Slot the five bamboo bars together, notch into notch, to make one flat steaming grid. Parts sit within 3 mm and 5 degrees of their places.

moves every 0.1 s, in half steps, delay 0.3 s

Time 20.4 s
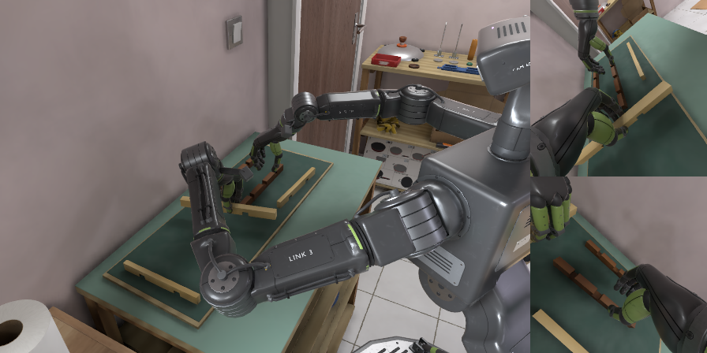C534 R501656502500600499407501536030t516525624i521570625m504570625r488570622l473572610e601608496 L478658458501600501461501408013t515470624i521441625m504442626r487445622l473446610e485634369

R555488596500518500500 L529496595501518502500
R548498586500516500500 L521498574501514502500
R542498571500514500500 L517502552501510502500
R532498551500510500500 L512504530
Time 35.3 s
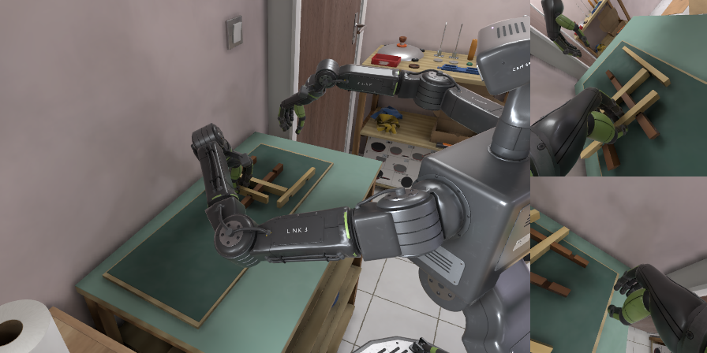C534 R522646539500600499418501557030t516525624i521570625m504570625r488570622l473572610e615603506 L481664483495600502439499421008t516467625i521444626m505445625r487449622l472448609e488638397

L504504500
L503506501
L502504499t499487496i499507498m499500500
hold
L502500499
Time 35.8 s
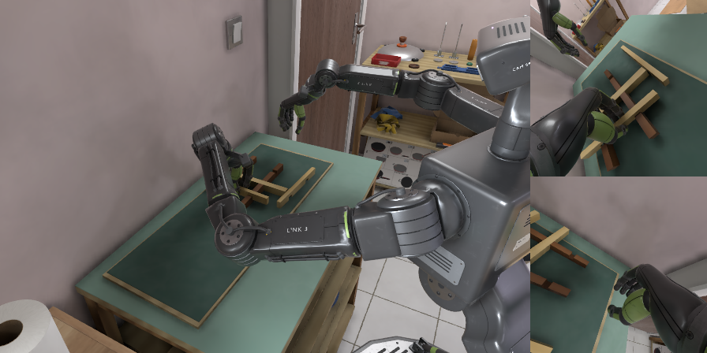C534 R522646539500600499418501557030t516525624i521570625m504570625r488570622l473572610e615603506 L481665482495600500439497421008t516467625i521444626m505445625r487449621l472448609e488637398

L500502500
L500506500498500496500
L503506501496500491500
L503506501
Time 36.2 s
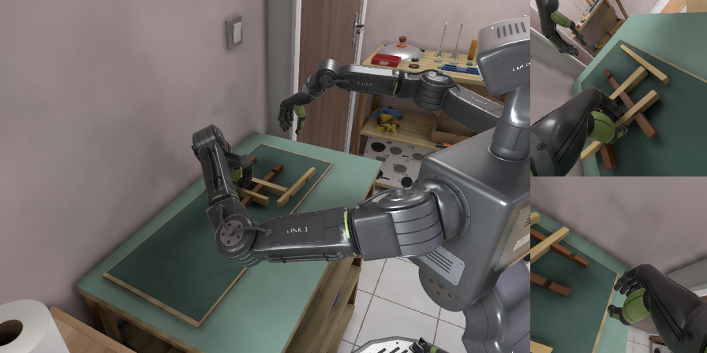C534 R522646539500600499418501557030t516525624i521570625m504570625r488570622l473572610e615603506 L481666482495600500438497421008t515467625i521444626m504445625r487449621l472448609e488638397

L502504499
L502502499498500501500
hold
hold
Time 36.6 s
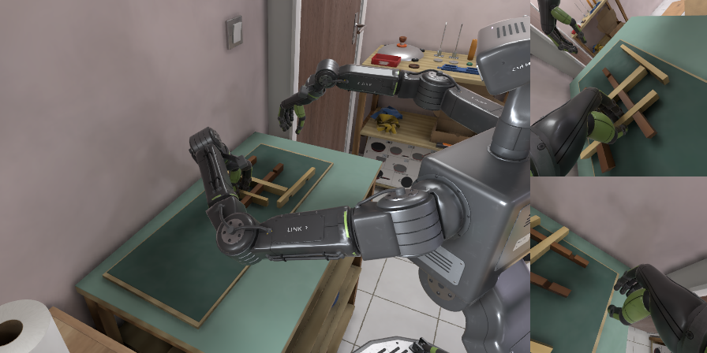C534 R521646539500600499418501557030t516525624i521570625m504570625r488570622l473572610e615603506 L481668483499600499438498421008t515467625i521444626m503445625r487449621l472448609e489638399

Lt499490497i500506498r501502499
Lt499497499i500502499r500501500
Lt500501500i500499500m500499500r500499500l500499500
Lt500503500i500497500m500496500r500497500l500496500
Lt500505500i500495500m500494500r500496500l500495500
Lt500511499i500486499m500488500r500486500l500483500
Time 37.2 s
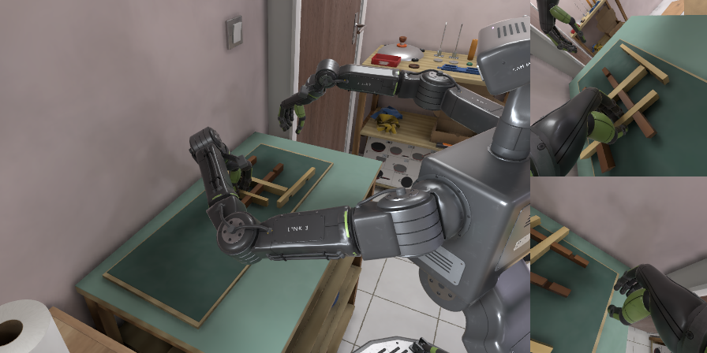C534 R522646539500600499418501557030t516525624i521570625m504570625r488570622l473572610e615603506 L481668483499600498438498421009t515468625i521443626m503445625r487449621l472448609e489638399

Lt500506499i500489499r500488500l500487500
Lt500502499i500494499r500491500l500492500
Lt500499500r500495500l500495500
Li500501500
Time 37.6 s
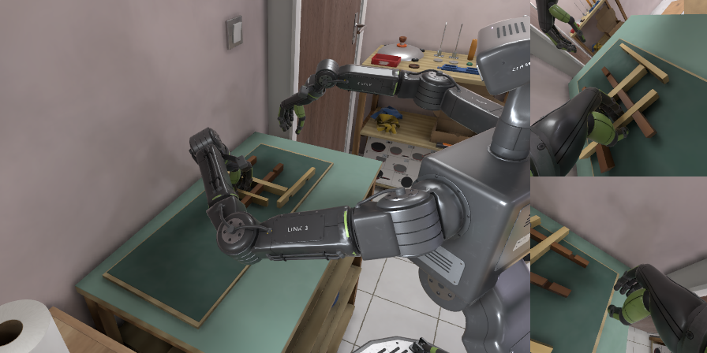C534 R521646539500600499418501557030t516525624i521570625m504570625r488570622l473572610e615603506 L480669483499600498438497421022t515474625i521436626m503437625r487442622l472440610e489638399

hold
L504488498t500499500
L504476500
L504462500
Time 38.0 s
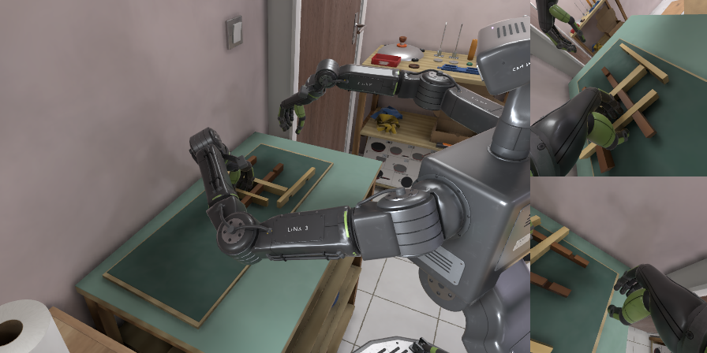C534 R522646539500600499418501557030t516525624i521570625m504570625r488570622l473572610e615603506 L481669483499600498438497421030t515476624i521431625m503431625r487432621l472430610e489638399

L507456501500496500500
L518464505500482500500
L532478507502468499500
L553490511502450499500
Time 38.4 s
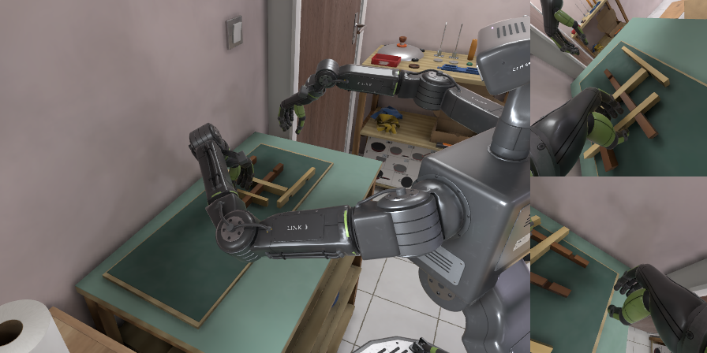C534 R522646539500600499418501557030t516525624i521570625m504570625r488570622l473572610e615603506 L481665483499600498438497421029t515475624i521431625m503431625r487431621l472429610e488637400

L566494514501434502500
L574498517501428502500
L574498517502426499500
L575496518502426499500
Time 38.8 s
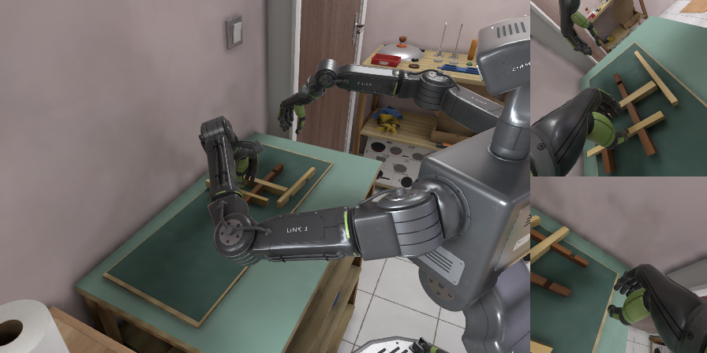C534 R522646539500600499418501557030t516525624i521570625m504570625r488570622l473572610e615603506 L487659484499600498458498409029t515475624i521431625m503431625r487431621l472429610e488637396

L575496518502426499500
L574496517502426499500
L571496516503426501500
L564496514501434502500
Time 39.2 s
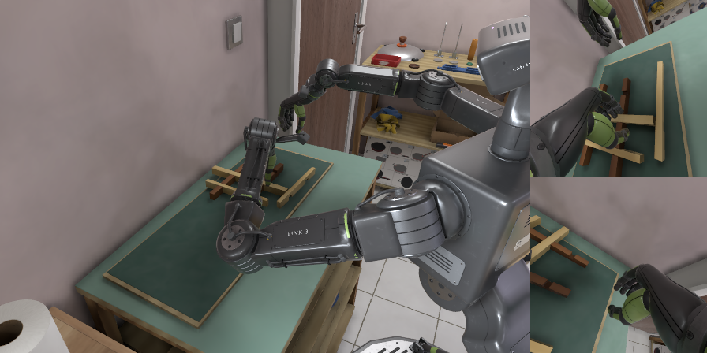C534 R522646539500600499418501557030t516525624i521570625m504570625r488570622l473572610e615603506 L502660488500600498511498401029t515475624i521431625m503431625r487431621l472429610e489641397

L557496513500444500500e544502576
L544498510500456500500e534496559
L529498506500470500500e521488541
L517498503498484501500e508486523
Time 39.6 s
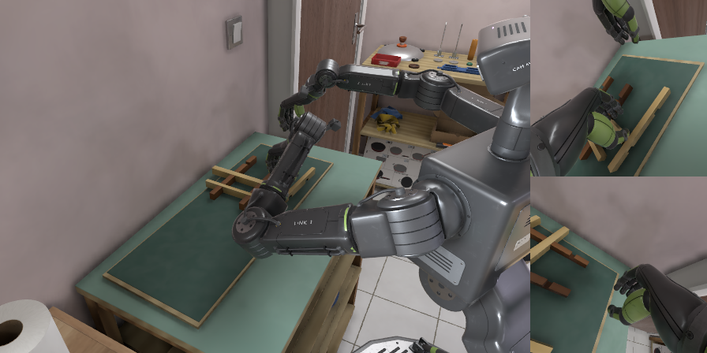C534 R522646539500600499418501557030t516525624i521570625m504570625r488570622l473572610e615603506 L515659491500600500555500416029t515475624i521431625m503431625r487431621l472429610e497644412

L509498500498492501500e501486511
Le499492503
hold
hold
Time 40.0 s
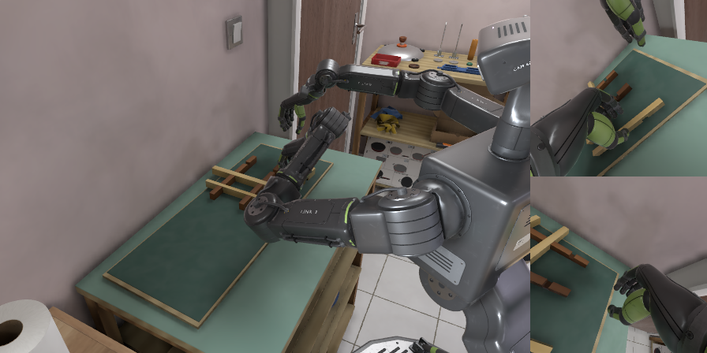C534 R522646539500600499418501557030t516525624i521570625m504570625r488570622l473572610e615603506 L523659494500600500577500436029t515475624i521431625m503431625r487431621l472429610e501642421

hold
hold
L502508499
L499518498
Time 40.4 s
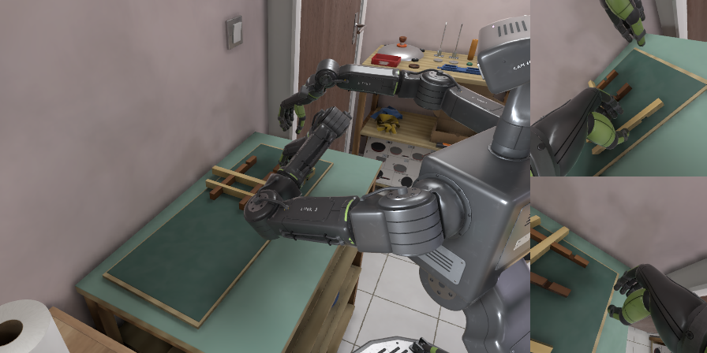C534 R522646539500600499418501557030t516525624i521570625m504570625r488570622l473572610e615603506 L524659494500600500578500437029t515475624i521431625m503431625r487431621l472429610e501641422

L499530498
L502534499
L502528499
L502520499
L502508499
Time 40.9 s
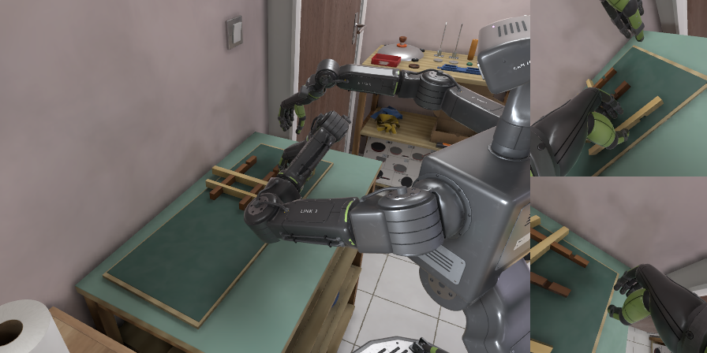C534 R522646539500600499418501557030t516525624i521570625m504570625r488570622l473572610e615603506 L523663494500600499578500437029t515475624i521431625m503431625r487431621l472429610e501643420

hold
hold
Lt500496500i500504500m501505500r500505500l500506500
hold
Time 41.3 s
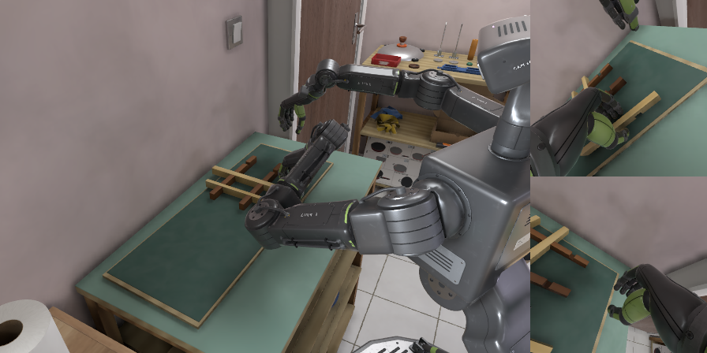C534 R522646539500600499418501557030t516525624i521570625m504570625r488570622l473572610e615603506 L523668494500600499578500437029t515475624i521431625m503431625r487431621l472429610e502646419

Lt500496500i500504500m500505500r500505500l501506500
Lt500497500i500504500m500505500r500505500l501506500
Lt499497500i500504500m500505500r500505500l500506500
Lt499497500i500504500m500505500r500505500l500506500
Lt500497500i500504500m500505500r500505500l500506500
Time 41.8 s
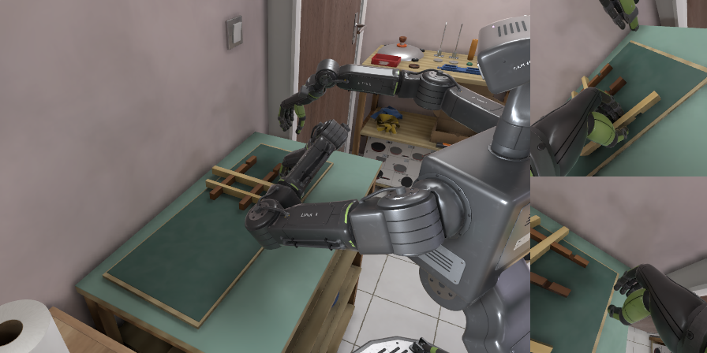C534 R522646539500600499418501557030t516525624i521570625m504570625r488570622l473572610e615603506 L523668494500600500578500437021t516471624i521435625m504436625r487436621l472435610e502646419

Lt500496500i500504500m500505500r500505500l500506500
Lt500496500i500505500m500505500r500505500
Lt500501500i500505500m500500499r500505500
Lt500497499i500501499m500501499
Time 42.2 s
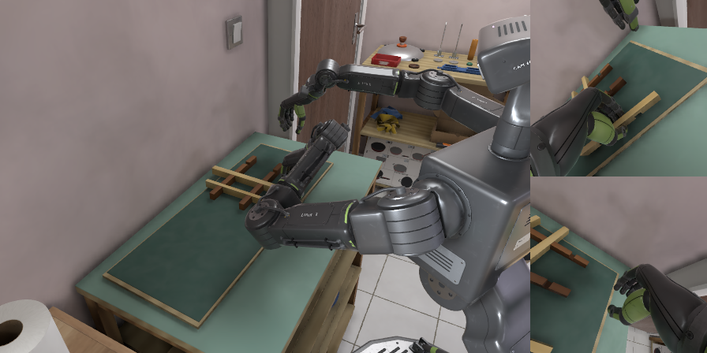C534 R522646539500600499418501557030t516525624i521570625m504570625r488570622l473572610e615603506 L523668494500600500578500437013t515468624i521439625m504442625r487442622l472442610e502646419

Lt501491498i500501499m500502499r501501500
Lt501486496i500503498m500503499r501502499
Li499505498m500504499
L502494499i499507498l500501500
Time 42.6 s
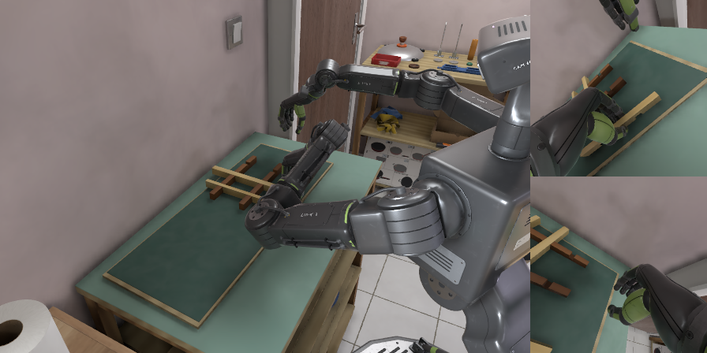C534 R522646539500600499418501557030t516525624i521570625m504570625r488570622l473572610e615603506 L523668494500600500578500437010t515469625i521444626m504444625r487447622l472447610e502646419

L502488499m500505498
L502474499
L502458499e492472512
L497456503500508500500e481458507
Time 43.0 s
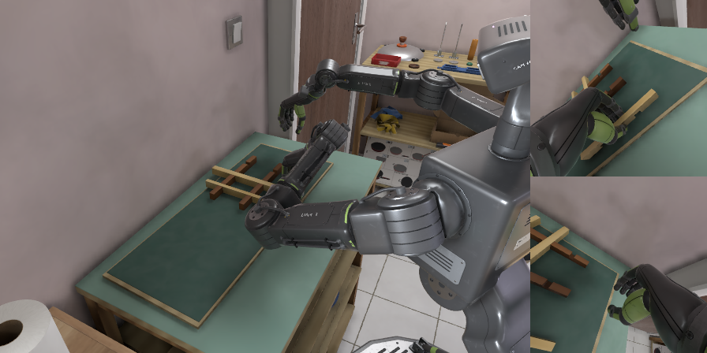C534 R522646539500600499418501557030t516525624i521570625m504570625r488570622l473572610e615603506 L523668494500600499578500437008t516466624i521442625m504445626r488448622l472447610e502646419

L488468508500520500500e474460492
L478482515500538500500
L468492521500556500500
L460498527500568500500
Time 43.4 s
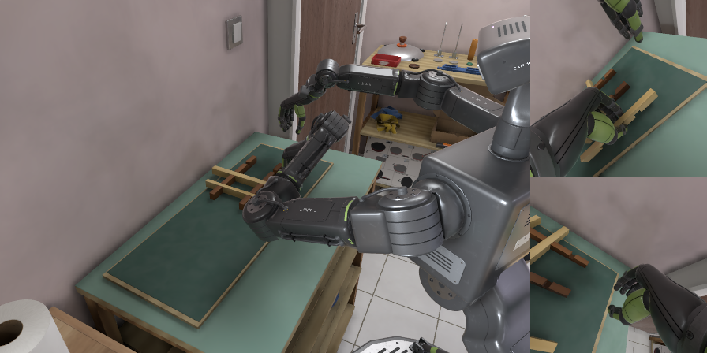C534 R522646539500600499418501557030t516525624i521570625m504570625r488570622l473572610e615603506 L523661494500600500576500435007t516466624i521442626m503445625r488448622l472448610e500640420

L459498530502572499500e481500463
L459498530502574499500
L457498531502574499500t499488497m501504498r500501500
L457496531502574499500
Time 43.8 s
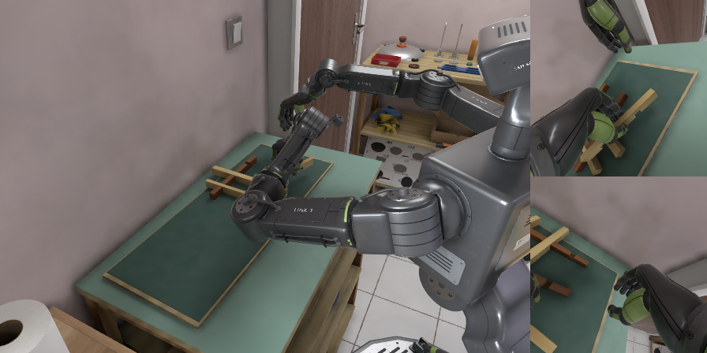C534 R522646539500600499418501557030t516525624i521570625m504570625r488570622l473572610e615603506 L517659499500600499547499412007t516466624i521442626m503445625r488448622l472448610e494636414

L457498531502574499500
L461498529502570499500
L466498527503562501500
L473500519501552502500
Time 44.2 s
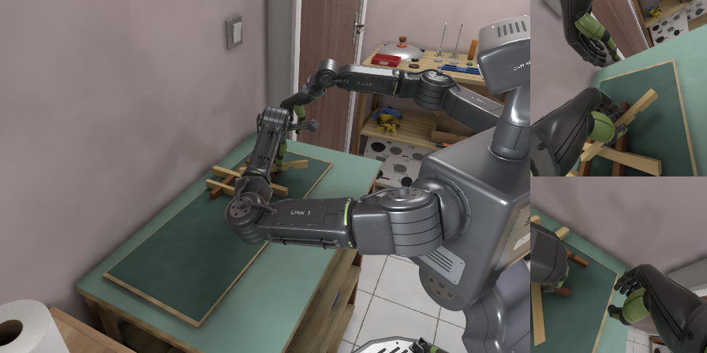C534 R522646539500600499418501557030t516525624i521570625m504570625r488570622l473572610e615603506 L507659505500600499494499400007t515466625i521443625m504445625r487448622l472448610e492634411

L480500514501538502500
L489500510501524502500
L495502504501514502500
L498502501
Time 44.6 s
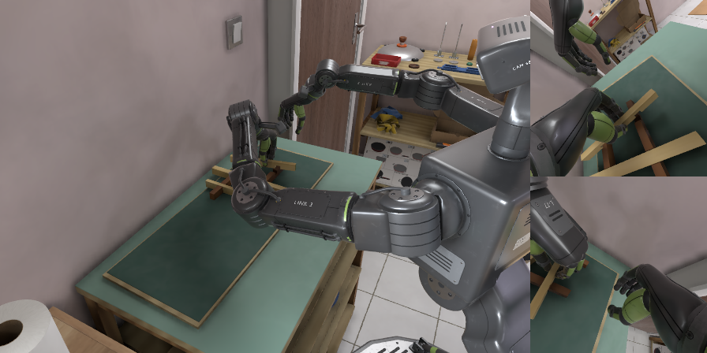C534 R522646539500600499418501557030t516525624i521570625m504570625r488570622l473572610e615603506 L499659511500600500450500413007t515466625i521443625m504445625r487448622l472448610e496630420

hold
hold
L504498498500500500500
hold
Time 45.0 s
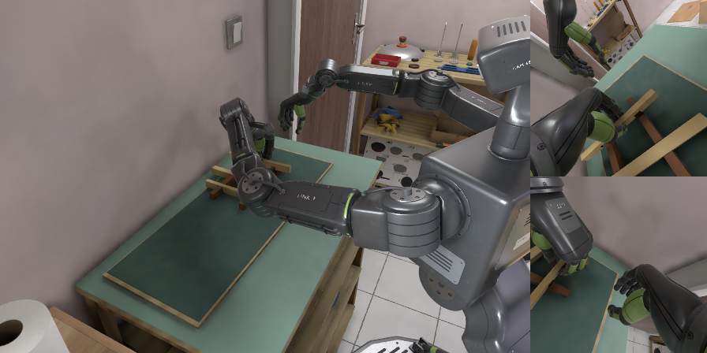C534 R522646539500600499418501557030t516525624i521570625m504570625r488570622l473572610e615603506 L497660513500600500440500420007t515466625i521443625m504445625r487448622l472448610e498628425

hold
L505498497502504504500
L508500498505508506500t498488496i500506498r500502499
L508502498505508506500
L506504499504504505500
L504510498
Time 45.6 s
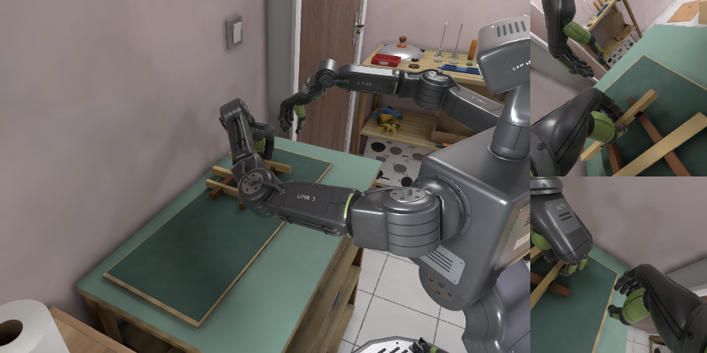C534 R522646539500600499418501557030t516525624i521570625m504570625r488570622l473572610e615603506 L498660513499600501439500421007t515466625i521443625m504445625r487448622l472448610e498628424

L502512499
L502510499
hold
L504500498
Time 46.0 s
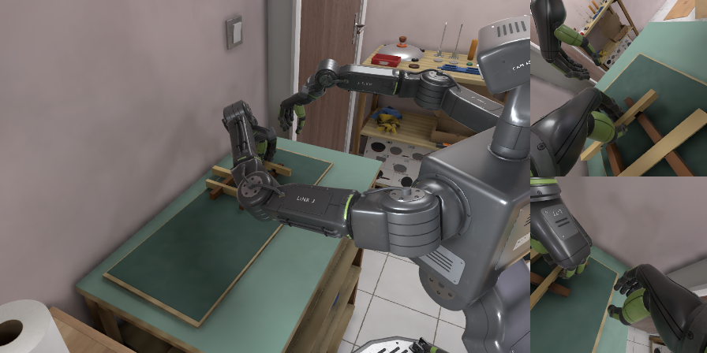C534 R522646539500600499418501557030t516525624i521570625m504570625r488570622l473572610e615603506 L498662513496600504436500423007t515466625i521443626m504445625r487448622l472448610e498630423

hold
hold
hold
L500498500498502496500
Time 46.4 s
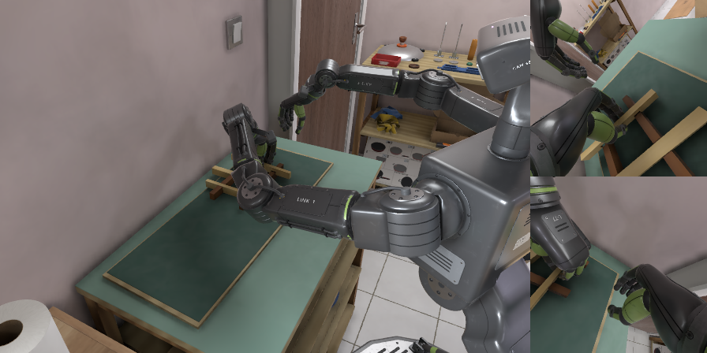C534 R522646539500600499418501557030t516525624i521570625m504570625r488570622l473572610e615603506 L498664513496600504436500423008t515466625i521443626m504445625r487448622l472448610e498631423

L500500500496502491500
L502506499497500493500
L502514499
L501516497
L503512497
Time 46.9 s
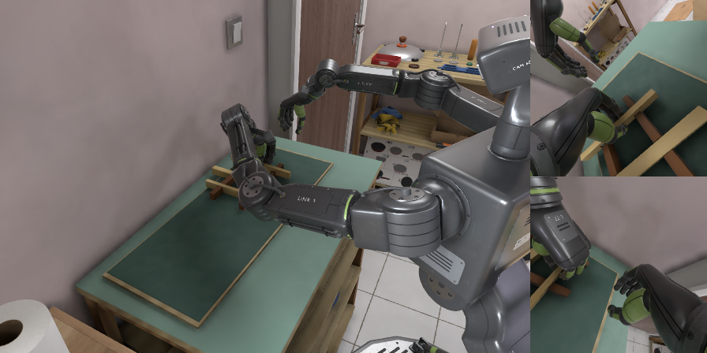C534 R522646539500600499418501557030t516525624i521570625m504570625r488570622l473572610e615603506 L498664513499600502436501424008t515466625i521443626m504445625r487448622l472448610e499630425

L502506499
L502500499
hold
hold
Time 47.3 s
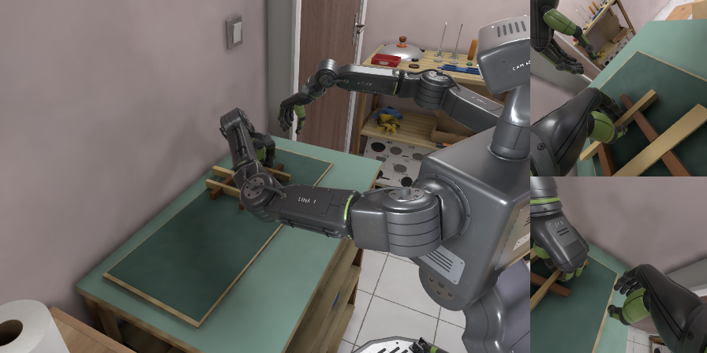C534 R522646539500600499418501557030t516525624i521570625m504570625r488570622l473572610e615603506 L498668513500600502436502423008t515466625i521443625m504445625r487448622l472448610e499632424

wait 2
Lt499494498i500503499m500502499r500501500
Lt500501500i500501500m500501500r500501500
Lt500502500i500498500m500498500r500498500l500498500
Lt500504500i500496500m500496500r500496500l500495500
Lt500509500i500489500m500491500r500484500l500487500
Li500490500m500488500r501487500l500484500
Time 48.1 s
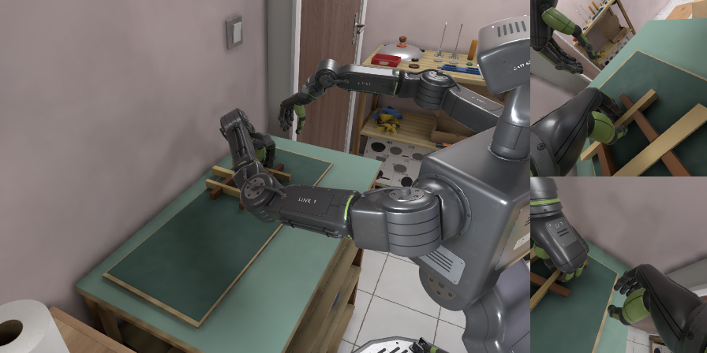C534 R522646539500600499418501557030t516525624i521570625m504570625r488570622l473572610e615603506 L498668513500600502436501423010t515468625i521442626m504445626r487448622l472448610e500632425

Lt500504500i500494500r501492499
Lr500495499l500493499
Lt500499500
hold
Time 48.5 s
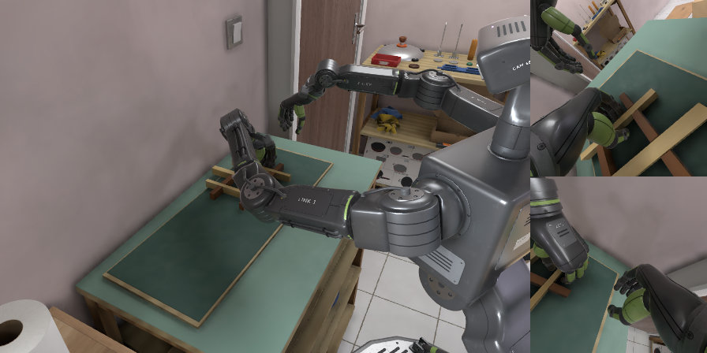C534 R522646539500600499418501557030t516525624i521570625m504570625r488570622l473572610e615603506 L498668513500600502436501423026t515476625i521433626m504436625r487435622l472435610e500632425

L504492498
L504480498
L503460497
L505438491
